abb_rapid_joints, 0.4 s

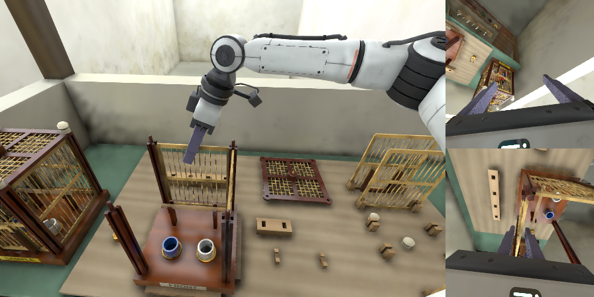R joints 106 40 -102 87 109 -68 -15, 560 -136 257, 18 33 -93, -86 50 1, 28. L joints 142 82 -89 129 101 -114 65, 341 383 430, 47 18 -87, -35 94 0, 128. Torso joints 404. Base. Head -25 37. Camera 149 -37 588, 72 -34 -60, -42 -91 0
T_ROB_R: MoveAbsJ [106.2,39.8,-101.7,87.2,108.7,-68.1,-14.9], vmax, fine, tool0;
T_ROB_R: g_MoveTo 28.1;
T_ROB_L: MoveAbsJ [142.4,81.8,-89.4,129.2,101.5,-114.0,65.5], vmax, fine, tool0;
T_ROB_L: g_MoveTo 128.0;
Set_torso [404.4];
Set_base [0.0,0.0,0.0];
Set_head [-24.9,37.1];

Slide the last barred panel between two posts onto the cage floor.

T_ROB_R: MoveAbsJ [108.6,39.4,-101.9,86.4,110.6,-69.8,-15.2], vmax, fine, tool0;
T_ROB_L: MoveAbsJ [142.4,81.9,-89.4,129.4,101.4,-113.9,65.5], vmax, fine, tool0;
